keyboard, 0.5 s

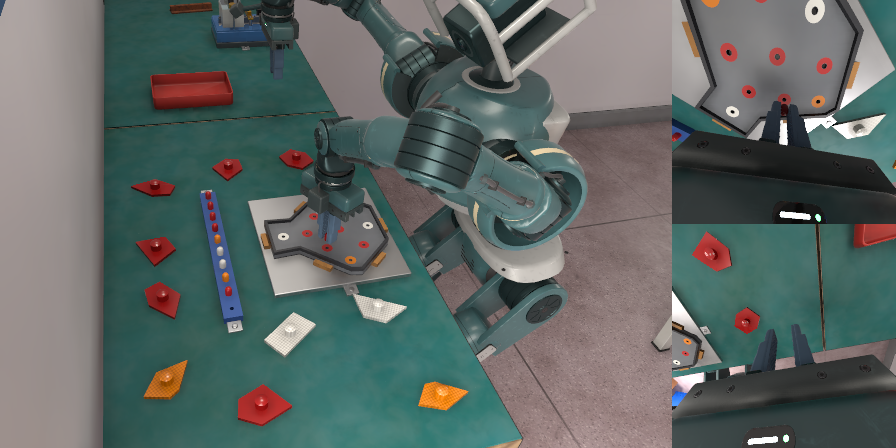R -86 590 1220, 0 100 0, -29 0 96, 22. L 43 705 806, 0 100 -1, 73 0 -69, 11. Base. Camera 762, 5 64 76, 100 -8 0

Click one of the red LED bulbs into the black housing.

L> d1 f5 w1 x11
